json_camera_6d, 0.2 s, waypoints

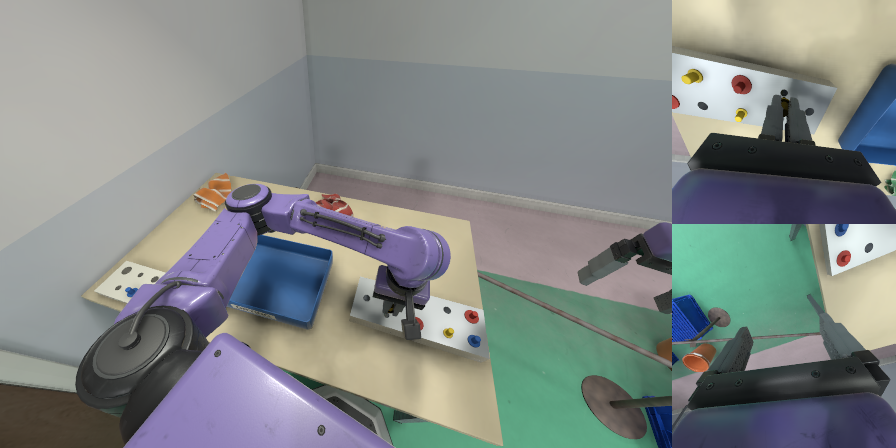R 486 108 375, 0 67 74, -88 -35 31, 94. L 123 185 499, 0 67 74, -96 -20 18, 11. Base. Head 28 48. Camera 1391, 0 -67 -74
{"right": {"position": [0.486, 0.108, 0.375], "rotation": [-0.470, 0.657, -0.590, -0.883, -0.350, 0.314], "gripper": 0.094}, "left": {"position": [0.123, 0.185, 0.499], "rotation": [-0.273, 0.716, -0.642, -0.962, -0.204, 0.181], "gripper": 0.011}, "base": [0.000, 0.000, 0.000], "head": [0.489, 0.839]}

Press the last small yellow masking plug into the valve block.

{"right": {"position": [0.486, 0.108, 0.375], "rotation": [-0.470, 0.657, -0.589, -0.883, -0.350, 0.314], "gripper": 0.094}, "left": {"position": [0.122, 0.189, 0.504], "rotation": [-0.272, 0.711, -0.648, -0.962, -0.206, 0.178], "gripper": 0.000}, "base": [0.000, 0.000, 0.000], "head": [0.489, 0.839]}
